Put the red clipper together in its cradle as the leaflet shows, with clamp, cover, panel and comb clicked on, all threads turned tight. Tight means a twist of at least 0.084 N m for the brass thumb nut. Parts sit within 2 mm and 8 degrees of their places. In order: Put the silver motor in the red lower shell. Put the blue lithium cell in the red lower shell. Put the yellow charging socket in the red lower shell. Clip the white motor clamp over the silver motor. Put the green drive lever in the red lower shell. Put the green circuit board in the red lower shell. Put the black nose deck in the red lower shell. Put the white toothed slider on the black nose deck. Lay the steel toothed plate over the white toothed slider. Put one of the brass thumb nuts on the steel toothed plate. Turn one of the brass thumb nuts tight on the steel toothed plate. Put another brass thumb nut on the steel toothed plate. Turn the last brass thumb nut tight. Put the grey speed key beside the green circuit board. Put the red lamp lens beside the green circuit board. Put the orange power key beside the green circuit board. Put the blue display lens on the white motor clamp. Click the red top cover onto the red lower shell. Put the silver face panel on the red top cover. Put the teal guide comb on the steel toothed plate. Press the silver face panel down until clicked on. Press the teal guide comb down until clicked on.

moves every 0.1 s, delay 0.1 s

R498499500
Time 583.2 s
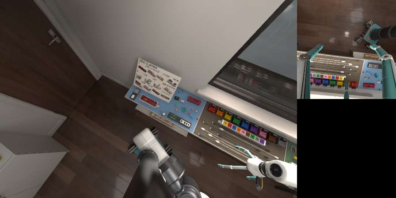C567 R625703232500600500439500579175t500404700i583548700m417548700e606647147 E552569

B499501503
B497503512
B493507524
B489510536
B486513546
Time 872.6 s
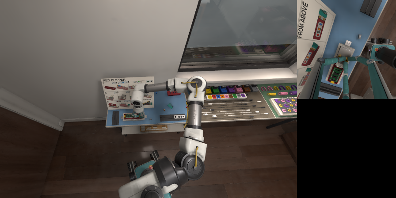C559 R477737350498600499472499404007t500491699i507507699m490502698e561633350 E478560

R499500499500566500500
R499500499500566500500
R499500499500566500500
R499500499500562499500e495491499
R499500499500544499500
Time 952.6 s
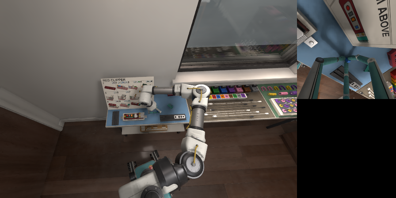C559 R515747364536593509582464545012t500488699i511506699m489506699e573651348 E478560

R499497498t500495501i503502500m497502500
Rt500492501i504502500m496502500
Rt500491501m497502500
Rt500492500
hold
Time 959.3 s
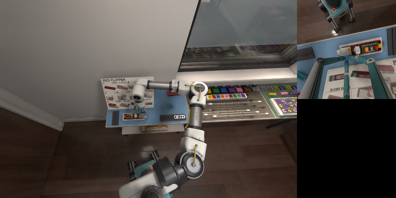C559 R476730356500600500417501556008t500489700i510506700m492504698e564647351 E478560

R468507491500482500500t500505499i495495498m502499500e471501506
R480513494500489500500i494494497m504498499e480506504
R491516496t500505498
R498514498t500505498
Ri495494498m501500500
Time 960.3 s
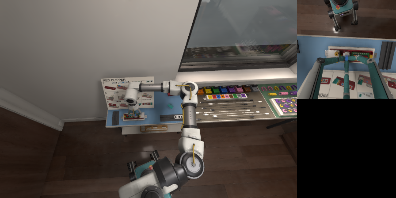C559 R468736354500600499409501542006t500490699i509506700m495503698e556649353 E478560

R500501499
R500501499500501500500
R500502499
R499502499
R499502499i495493498
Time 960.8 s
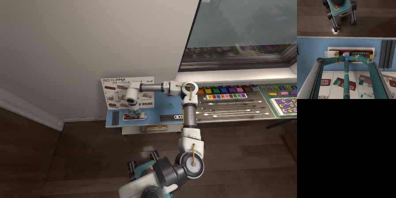C559 R468737354500600498410500544006t500490699i509506700m495503698e556650353 E478560

hold
hold
hold
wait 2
R500500499t500504499i496495498
Rt500501500i499498500
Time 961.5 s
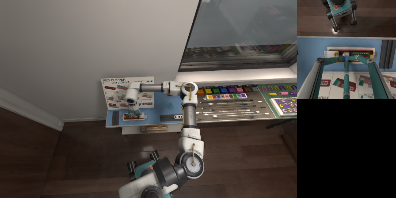C559 R468737354500600498410500544006t500490699i510506700m495503698e556650353 E478560

Rt500499500i501500500m499500500
Rt500499500i501501500m499501500
Rt500498500i502501500m498501500
Rt500498499i503502500m497502500
Rt500496499i505503500m496502500
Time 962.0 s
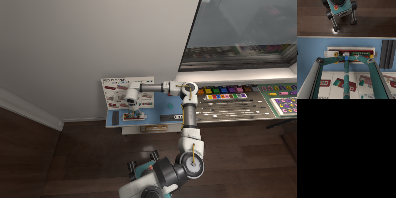C559 R468737354500600498410500544010t500487700i510507699m493504698e556650353 E478560

Rt500497500
R499499498m498501500
Ri501500500m497501501
Rt500498500i501500500m496502501
R499497499m495503501
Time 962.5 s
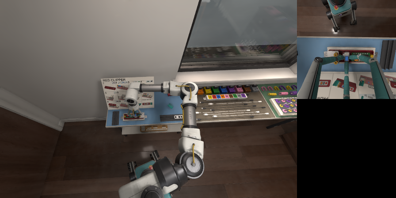C559 R468737354500600498410500544019t500484700i515509699m488507698e556650353 E478560

R500496499
R500493499
R500489499
R499485499
R499483499
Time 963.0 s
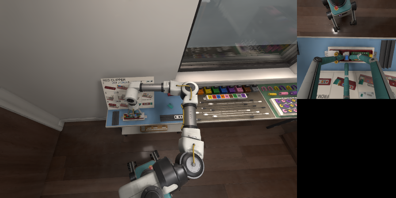C559 R468735354500600498410500544023t500482699i515509699m485509699e556649353 E478560

R499487499
hold
hold
hold
R502482500502505500500t500503500i498499500m501499501
R507468503503510500500t500505500i496497500m503498501
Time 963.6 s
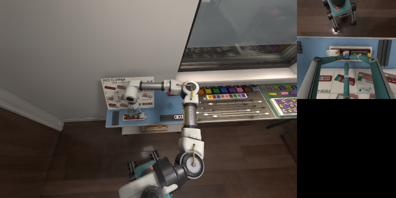C559 R468732354500600498410500544023t500482699i515509699m485509699e556647352 E478560

R522465511506519501500t500505500
R539476520508527502500t500504500i496498500m504498500e544484488
R553488528510532503500t500508497i490494496m511494495
R560495532510534504500t500501500i498499500m502499500
R562498533511534505500
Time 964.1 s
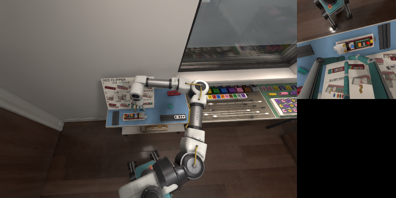C559 R479721361498600508427493568009t500489699i509505699m490506699e569641349 E478560

R562499534511534506500
R562499534511534507500i502501501
R563499534510534508500e557509466
R563499534510533510500e553510463
R562499534510532511500e550510461
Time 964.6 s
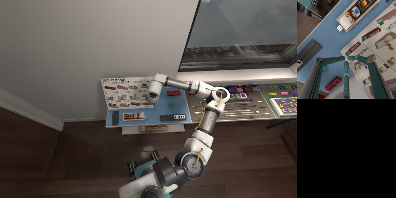C559 R509721379497597526476474593010t500489699i510505700m490506700e598644334 E478560

R563500534510532512500e547512459
R563500534510532513500e543512458
R563500535511532514500
R562500534511531515500
R562501534510531516500
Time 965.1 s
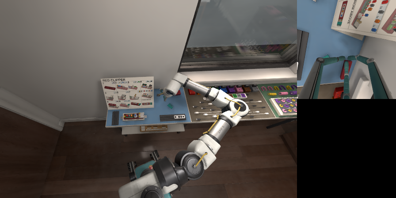C559 R533721394495591540522462590010t500489699i510505700m490506700e613648320 E478560

R560503532510530517500
R550515527509530518500
R537529520509528519500
R520544513508524517500
R508548508506519514500
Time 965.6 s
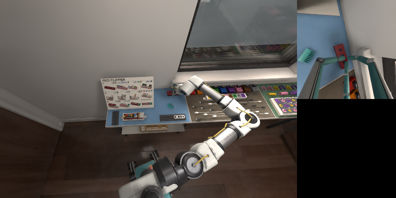C559 R557728409493582556571464560010t500489699i510505700m490506700e623654305 E478560

R501536503504512508500
R499519501
hold
hold
hold
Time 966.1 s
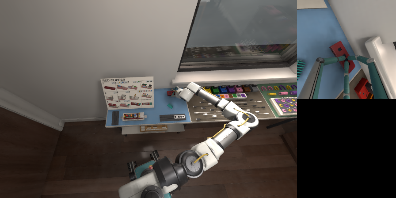C559 R558739411494579561582469548010t500489699i510505700m490506700e623655307 E478560

hold
hold
R499497499
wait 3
R499501504
R499505508
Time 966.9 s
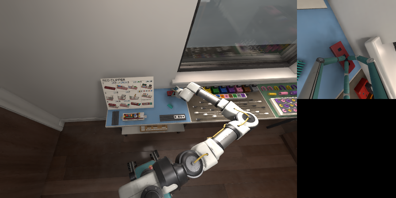C559 R558739412494579561582469548010t500489699i510505700m490506700e622655307 E478560

R498509508
R499512505501500501500
R500509500
R500504496
R499501490500500500500
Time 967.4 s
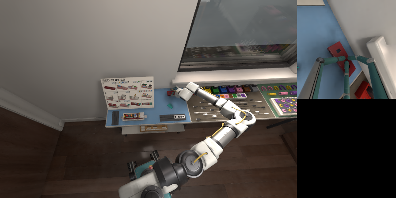C559 R558743415493578562582469548009t500489699i510505700m493506699e621655309 E478560

R499500485m496499501
R500500480
R502500477m495499501
R501500476t500498501
R501500475
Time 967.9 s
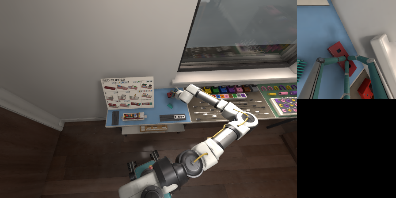C559 R558743409493578562582469548008t500490699i510505700m493506699e623655306 E478560

R501500475t500497501m494500501
R501500476t500495501i502501500m492501501
R500497482
R500493489t500494501m491501502
R499485495m491502502
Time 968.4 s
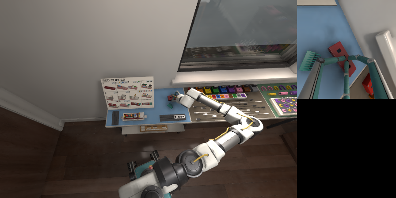C559 R559743400493578562582469548011t500488699i511506700m490505699e627655300 E478560

R499480498t500495501m493503502
R499482499t500500499m500502500
Rt500502499m505500499
Rt500503499
Rt500502500m504499499
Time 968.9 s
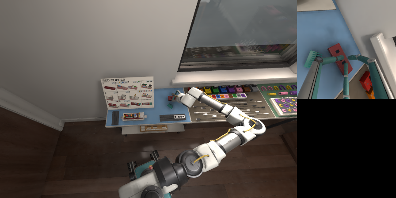C559 R559737400493579561582469548017t500485699i512506700m486507700e627655298 E478560

hold
hold
R499500503493510506500t500494500i505503500m495503500
R498501506486520512500t500488500i510506500m490506500
R497500509480529516500t500484500i514509500m486508500
R497499507477534517500t500483500i516509500m485509500
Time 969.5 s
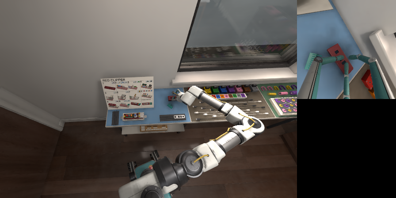C559 R559738401495584554590481538031t500478699i518510700m481511699e625655303 E478560

R497497506475537515500t500483500i516509500m485509500e479496536
R498498505474538512500t500487500i513507500m488507500e476494537
R498498506475538509500t500492500e472493539
R498498505476537506500i503502500
R498500505477534503500
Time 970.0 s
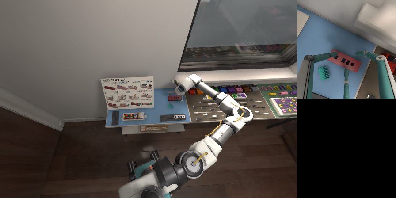C559 R558739402498598522599505486074t500457699i538522700m463521699e614653319 E478560

R498503504480530501500
R498503502487520500500
R499501500
hold
hold
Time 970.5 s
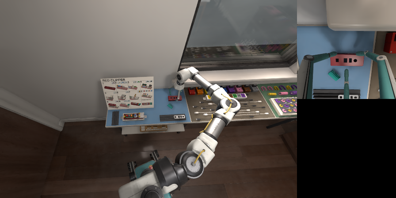C559 R558741401500600500589500454074t500456699i538522700m463521699e606653327 E478560

hold
hold
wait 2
R501499498
hold
hold
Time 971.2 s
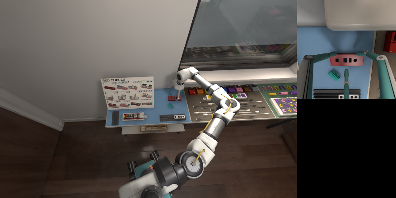C559 R558741401500600500589500454074t500456699i538522700m463521699e607653327 E478560

hold
hold
R500505500
R500511500
R500515500
R500513499
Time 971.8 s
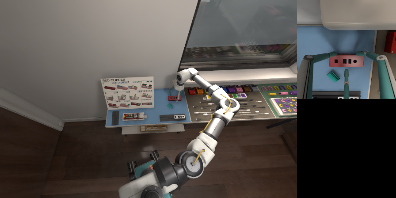C559 R559744402500600500589500454074t500456699i538522700m463521699e606654327 E478560

hold
hold
hold
R499499499
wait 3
Rt500503500i497499500m502499500
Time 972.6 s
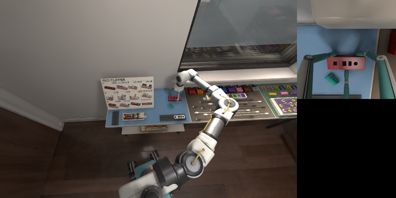C559 R559747402500600500589500454074t500456699i538522700m463521699e606654328 E478560

Rt500505500i496497500m504498500
Rt500505500i496497500
Rt500505500i496497500m504498500
Rt500501500i498499500m502499500
Rt500505499i493497499m507496499
Rm508495499
R499496498t500506499i492496498m509495498
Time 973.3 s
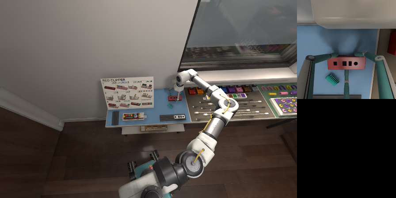C559 R559747402500600500589500454064t500462699i533518700m466520700e606654328 E478560

R499494498m509494499
R500491499i493498499
R500489499m508495499
R500487499i494500499
R499487498
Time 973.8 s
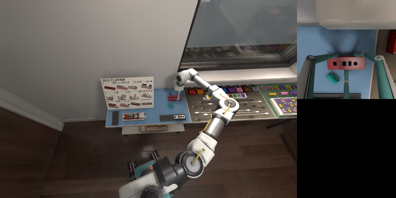C559 R559744402500600500589501454060t500464699i531516699m466519700e606654327 E478560

hold
hold
R500497499
hold
hold
Ri494501500m509495498
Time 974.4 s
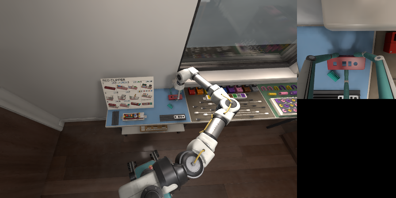C559 R559741402500600500589500454060t500464699i531517699m466519700e607653327 E478560

R499488494500493500500
R500469487500481500500
R494457477500468499500i494497499
R485457467500458499500
R471469460500452499500e508491492
R457482457500450500500
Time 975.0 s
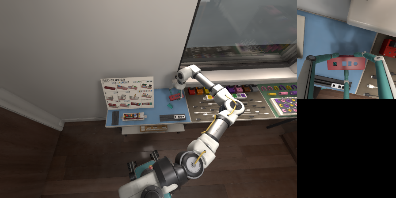C559 R557730396500600501599500484060t500465699i531516699m466519700e610651323 E478560

R448491455500449499500
R443496454499449499500
R441498454499449499500
R441499454499450500500
R441499456499450500500t500504500i493500499m508495499
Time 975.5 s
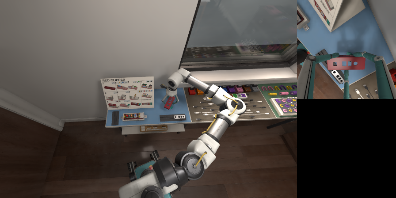C559 R534725375501600501578498562060t500465699i531516699m466519700e607648327 E478560

R440499458500450500500e473496523
R438499462500450500500e465493527
R435499469500450499500
R432499476499450499500i495497499m509495498
R430499481499449499500
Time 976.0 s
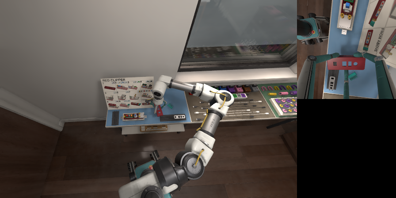C559 R507726360501600502514498599060t500465699i530517699m465519700e589645340 E478560

R429499483499449499500
R429498483500449500500e437497525
R428498483500450500500t500504499i494499499e435497521
R428499484500450500500e433498517
R434501485500454499500
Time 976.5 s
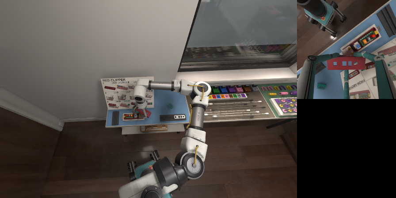C559 R477726353502600502442499582060t500465699i530516699m466520699e561644351 E478560

R444505487500460499500
R461510490500472500500i493500499m508494499
R479516494500484501500
R492516498
hold
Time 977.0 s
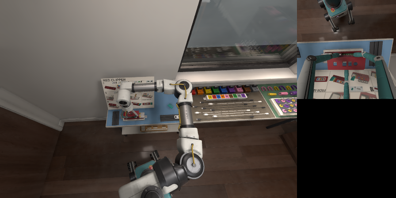C559 R459730349502600502412500547060t500465699i529517699m465520700e546647354 E478560

R500504499i495498499m510495498
hold
hold
hold
R500499498
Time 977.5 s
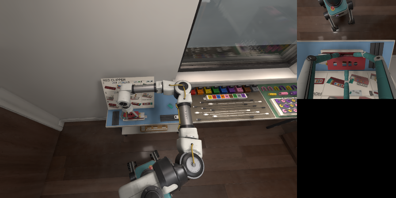C559 R459732349501600502411500546059t500465699i530516699m466520700e546648354 E478560

R500500497
R499502497
R499505498
R499507499i494499499m508494499
R500508499
R500509499
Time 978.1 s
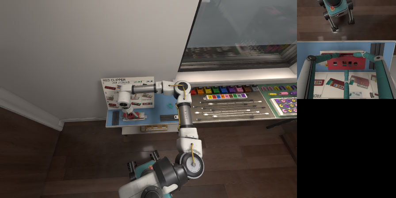C559 R459734349501600502411500546059t500465699i530516699m466520700e545649354 E478560

R500508499
R499507499
R499504499
R499503499
hold
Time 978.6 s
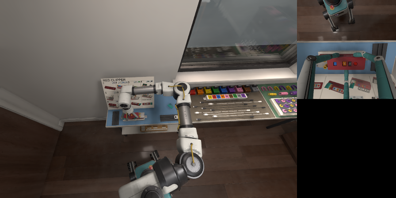C559 R459737349501600502411500546059t500465699i530516699m465520700e545650354 E478560

R500501499
hold
hold
hold
R499500499
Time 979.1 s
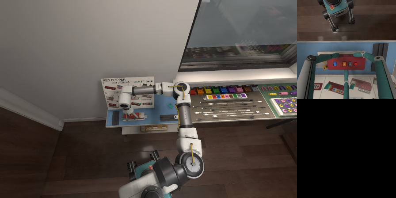C559 R459738349501600502411500546059t500466699i529516699m465519700e545651354 E478560

R499502499t500502500i496500500m507496499
Rt500501500i499500500m502499500
Rt500499500i501500500m499500500
Rt500498500i502501500m499500500
Rt500497500m499501500
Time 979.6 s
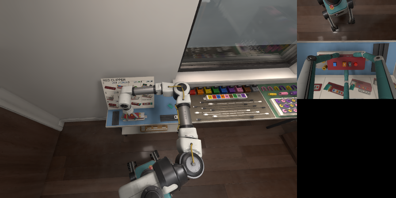C559 R459739349501600502411500546062t500465699i530516699m464520700e545651354 E478560

Rt500497500i502502500m498501500
Rt500494500i506504500m495503500
Rt500492500i509506500m494504499
Rt500493500m497502499
Rm500500499
Rt500497500i502502500m501500500
